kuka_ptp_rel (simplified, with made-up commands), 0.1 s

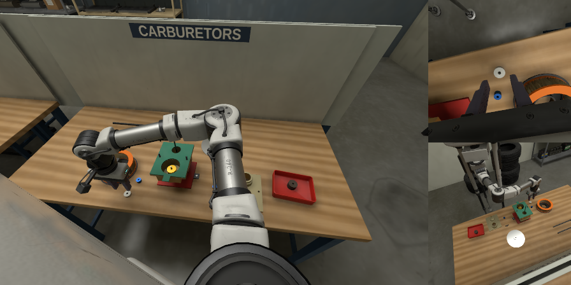R joints -21 92 -97 104 -90 82 -73, 384 475 65, 0 0 -100, -32 95 0, 39. Torso joints 649. Base. Head 26 47. Camera 242 35 640, 61 30 -73, 44 -90 0

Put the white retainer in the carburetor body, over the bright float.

PTP_REL {A1 -0.03, A2 -0.12, A3 -0.22, A4 -0.08, A5 -0.17, A6 -0.18, A7 -0.03}
